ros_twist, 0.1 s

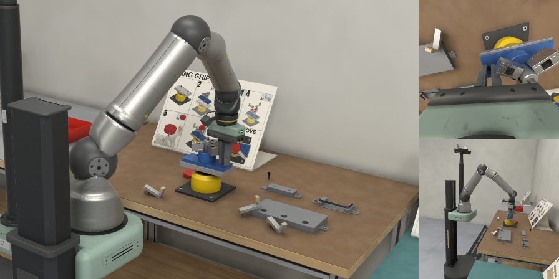R 552 -60 963, 0 0 -100, 12 99 0, 9. Base. Camera -1107 -1050 1691, 80 50 -32, 54 -84 4

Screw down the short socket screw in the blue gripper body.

twist: {linear: {x: -0.002, y: 0.000, z: -0.004}, angular: {x: 0.00, y: 0.00, z: -2.03}}
gripper: {position: 0.000}
cmd_vel: {linear: {x: 0.000, y: 0.000}, angular: {z: 0.00}}
